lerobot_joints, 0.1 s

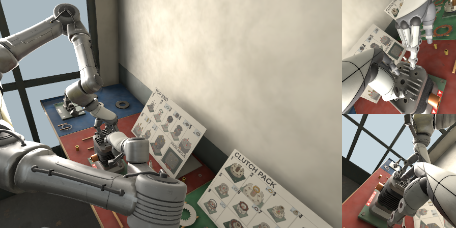R joints 77 73 -110 126 -13 14 74, 431 -91 1047, 0 34 -94, 0 94 34, 74, tips 9 -10 133, 16 113 134, 7 47 81, -11 43 71. L joints 104 44 -103 128 -131 52 -90, 458 10 1048, 0 0 -100, -81 58 0, 25, tips 14 -22 134, 15 -79 135, 7 -48 68, -11 -47 60. Torso joints 822. Base. Camera 155 -748 1757, 53 62 -58, 80 -59 11
{"right_j1.pos": 77.2, "right_j2.pos": 72.7, "right_j3.pos": -109.5, "right_j4.pos": 126.2, "right_j5.pos": -13.0, "right_j6.pos": 13.7, "right_j7.pos": 73.9, "right_grip.pos": 71, "right_thumb_x.pos": 8.7, "right_thumb_y.pos": -10.4, "right_thumb_z.pos": 132.9, "right_index_x.pos": 16.4, "right_index_y.pos": 112.5, "right_index_z.pos": 134.2, "right_middle_x.pos": 6.9, "right_middle_y.pos": 47.2, "right_middle_z.pos": 80.5, "right_ring_x.pos": -10.5, "right_ring_y.pos": 43.2, "right_ring_z.pos": 71.0, "left_j1.pos": 104.4, "left_j2.pos": 43.9, "left_j3.pos": -103.1, "left_j4.pos": 128.1, "left_j5.pos": -130.9, "left_j6.pos": 51.6, "left_j7.pos": -89.7, "left_grip.pos": 24, "left_thumb_x.pos": 13.9, "left_thumb_y.pos": -22.1, "left_thumb_z.pos": 134.2, "left_index_x.pos": 15.2, "left_index_y.pos": -78.9, "left_index_z.pos": 135.3, "left_middle_x.pos": 6.7, "left_middle_y.pos": -48.4, "left_middle_z.pos": 67.8, "left_ring_x.pos": -10.7, "left_ring_y.pos": -46.8, "left_ring_z.pos": 60.2, "t1.pos": 821.9, "forward.pos": 0.0, "left.pos": 0.0, "turn_left.pos": 0.0}

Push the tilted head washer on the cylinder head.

{"right_j1.pos": 75.5, "right_j2.pos": 71.3, "right_j3.pos": -108.9, "right_j4.pos": 125.2, "right_j5.pos": -13.0, "right_j6.pos": 12.9, "right_j7.pos": 73.1, "right_grip.pos": 71, "right_thumb_x.pos": 9.1, "right_thumb_y.pos": -10.6, "right_thumb_z.pos": 133.3, "right_index_x.pos": 16.4, "right_index_y.pos": 112.5, "right_index_z.pos": 134.4, "right_middle_x.pos": 6.2, "right_middle_y.pos": 47.1, "right_middle_z.pos": 80.7, "right_ring_x.pos": -10.6, "right_ring_y.pos": 43.3, "right_ring_z.pos": 70.8, "left_j1.pos": 104.6, "left_j2.pos": 44.0, "left_j3.pos": -103.0, "left_j4.pos": 128.2, "left_j5.pos": -130.6, "left_j6.pos": 51.7, "left_j7.pos": -89.6, "left_grip.pos": 10, "left_thumb_x.pos": 17.9, "left_thumb_y.pos": -45.2, "left_thumb_z.pos": 128.7, "left_index_x.pos": 18.5, "left_index_y.pos": -55.0, "left_index_z.pos": 129.3, "left_middle_x.pos": 6.7, "left_middle_y.pos": -48.0, "left_middle_z.pos": 68.2, "left_ring_x.pos": -10.7, "left_ring_y.pos": -46.2, "left_ring_z.pos": 60.3, "t1.pos": 822.0, "forward.pos": 0.1, "left.pos": 0.0, "turn_left.pos": 0.0}
